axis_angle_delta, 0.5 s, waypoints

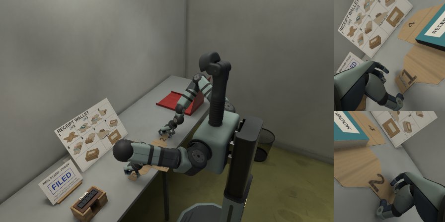R 462 -203 -1, 2 -1 -100, 100 7 1, 28, tips 13 13 91, 13 68 92, 5 38 53, -8 36 48. L 438 210 38, 0 1 -100, -100 -7 0, 41, tips 13 -3 99, 13 -76 99, 5 -37 63, -8 -34 55. Base. Camera -199 867 1061, 43 -71 -56, -87 -50 -3

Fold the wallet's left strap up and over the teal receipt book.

right position: 0.0 -0.1 -0.1; rotation: -0.39 -0.92 0.09 0.2; gripper: 1.3; thumb: 0.1 1.2 -0.3; index: 0.2 -1.4 -0.5; middle: 0.0 0.0 0.0; ring: 0.0 -0.1 0.0
left position: 0.2 0.0 -3.0; rotation: 0.99 -0.11 0.07 0.4; thumb: 0.0 0.0 -0.1; index: 0.0 0.0 0.0; middle: 0.0 0.0 0.0; ring: 0.0 0.0 0.0
base: 0.0 0.0 0.0
